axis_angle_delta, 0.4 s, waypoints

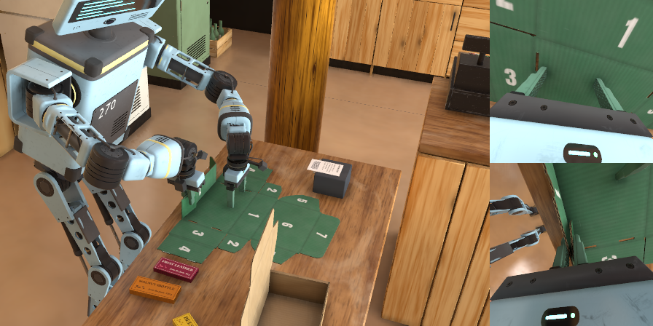R 399 -75 54, 1 18 -98, 100 -5 0, 9. L 512 58 15, 0 0 -100, 0 -100 0, 89. Base. Camera 1094 -1428 1148, -30 79 -53, 93 37 4

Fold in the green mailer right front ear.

right position: 0.2 0.0 0.2; rotation: 0.02 0.00 1.00 0.5; gripper: 4.6
left position: 0.0 0.1 -0.9; rotation: 0.72 0.60 0.35 0.3; gripper: 9.0
base: 0.0 0.0 0.0
